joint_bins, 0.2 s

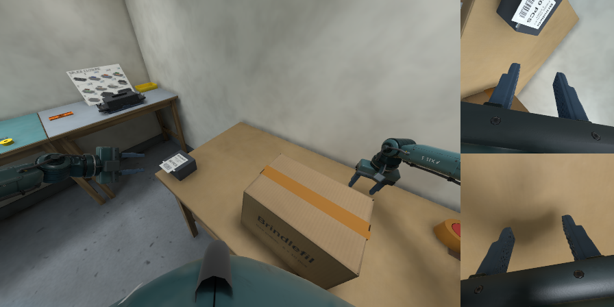R joints 76 67 -100 60 -83 67 -152, 456 -568 83, 0 -1 -100, 58 81 0, 62. L joints 83 74 -105 97 -35 24 44, 537 295 205, 57 -63 -52, 62 -8 78, 44. Torso joints 484. Base. Head -4 41. Camera 113 -6 600, 75 -5 -66, -7 -100 0

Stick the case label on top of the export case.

128 128 128 128 128 128 128 143 67 113 180 100 179 129 28 101 128 128 128 128 128 128
